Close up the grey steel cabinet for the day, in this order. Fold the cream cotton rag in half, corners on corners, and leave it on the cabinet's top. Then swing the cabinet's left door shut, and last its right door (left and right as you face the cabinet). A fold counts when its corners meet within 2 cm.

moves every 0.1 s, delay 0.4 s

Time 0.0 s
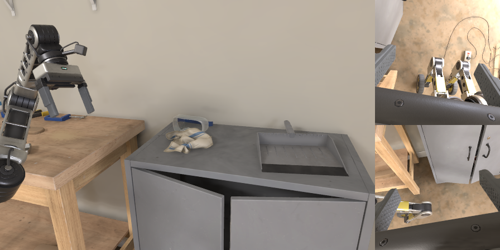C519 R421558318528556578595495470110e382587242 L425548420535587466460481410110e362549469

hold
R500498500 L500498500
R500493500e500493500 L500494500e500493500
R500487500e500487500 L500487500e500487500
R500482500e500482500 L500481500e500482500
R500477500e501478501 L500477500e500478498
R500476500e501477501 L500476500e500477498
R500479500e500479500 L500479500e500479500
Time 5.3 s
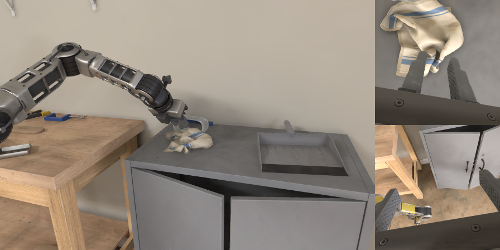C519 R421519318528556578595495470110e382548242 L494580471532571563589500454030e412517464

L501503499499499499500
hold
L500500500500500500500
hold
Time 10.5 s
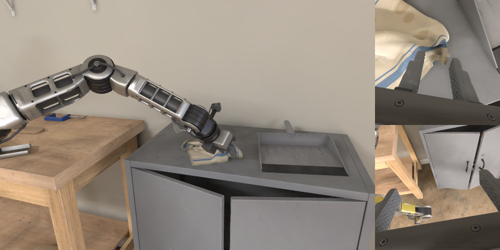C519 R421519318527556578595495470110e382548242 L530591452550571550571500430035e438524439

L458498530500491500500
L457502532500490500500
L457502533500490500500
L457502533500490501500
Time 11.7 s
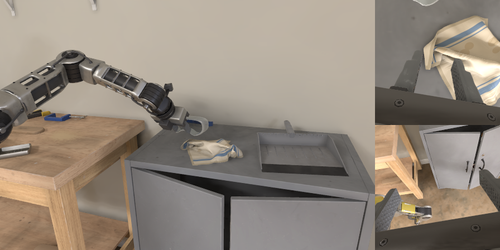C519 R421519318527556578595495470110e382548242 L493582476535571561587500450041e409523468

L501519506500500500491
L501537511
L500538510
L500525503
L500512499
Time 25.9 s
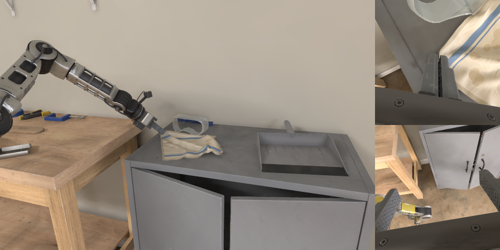C519 R421519318528556578595495470110e382548242 L472596511561571536551500414002e380518474

L505460474500505500500
L507469467500506500500
L508476461500506500500
L508485456500505500500
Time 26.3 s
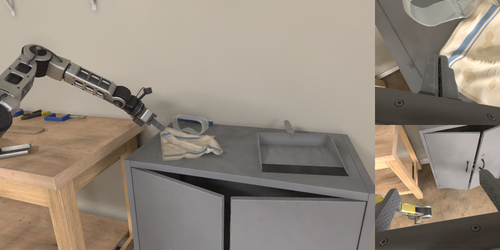C519 R421519318527556578595495470110e382548242 L472587508562571534548500412002e374515473

L509495454500505500500
L509507455500505500500
L508517457500505500500
L507524463500505500500
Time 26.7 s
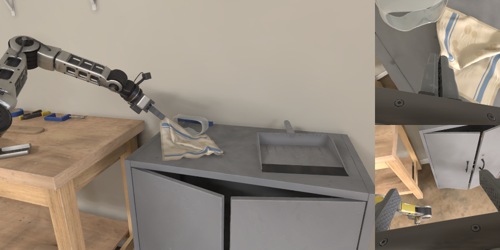C519 R421519318528556578595495470110e382548242 L475574492565571529541500409002e372510470

L506528470499505500500
L504531477499504500500
L503532482500504500500
L502523489
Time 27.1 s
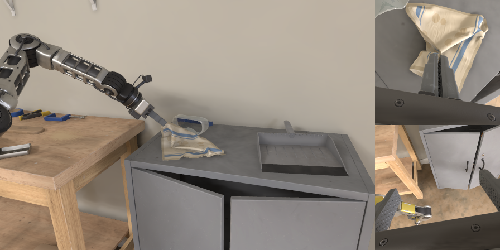C519 R421519318528556578595495470110e382548242 L478579472567571524533501406002e377512472

L501510496
hold
hold
hold
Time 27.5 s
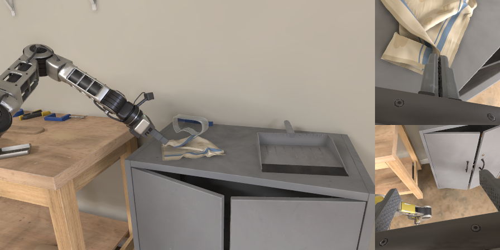C519 R421519318528556578595495470110e382548242 L479592464568571520529500404002e382520475

L500510499
L500518498500500500528
L501514499
hold
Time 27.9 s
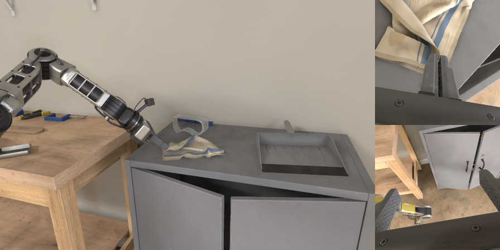C519 R421519318528556578595495470110e382548242 L479592464568571520529500404002e382521476

hold
hold
L500500500
hold
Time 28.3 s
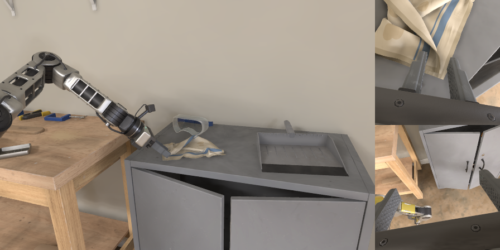C519 R421519318528556578595495470110e382548242 L480597463568571520529500404030e384524477

hold
L495483498
L491467499500500500503
L497465505500496500500e489478491
L507474514500490500504
L518484523500486500500
L524489529500484500504
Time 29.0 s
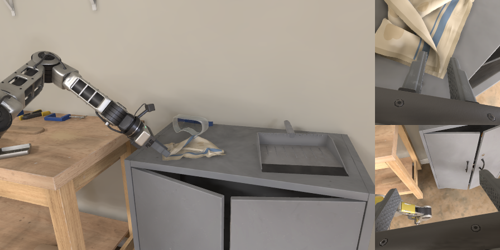C519 R421519318527556578595495470110e382548242 L478592463568571520529500404030e380519475

L526492531500482500500
L526493531500482500505
L526493530500482500500
L526492529501483499504
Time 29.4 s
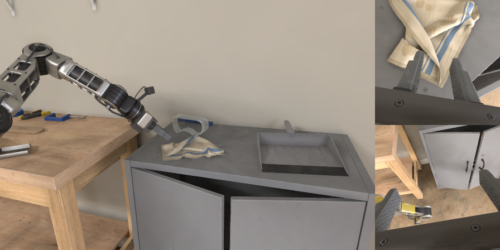C519 R421519318528556578595495470110e382548242 L483582470564571531543500410041e385519475

L523493526501485499500
L519494524501487499500
L515496521500488499500e533572489
L508499512500492500500e523549488
